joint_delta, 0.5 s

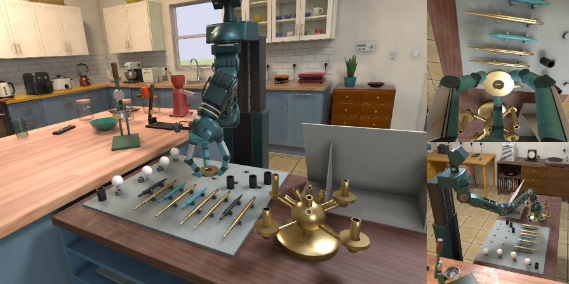R joints -26 55 73 -30 -100 -144, 612 198 159, -3 -1 -100, -92 40 2, 49, tips 0 -31 152, 29 17 152, -29 17 152. Torso joints 666. Base. Camera 1226 582 481, -82 -48 -31, -49 87 -6

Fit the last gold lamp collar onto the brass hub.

R370542469459464557486t500520492i474484487m526484487 B500500500
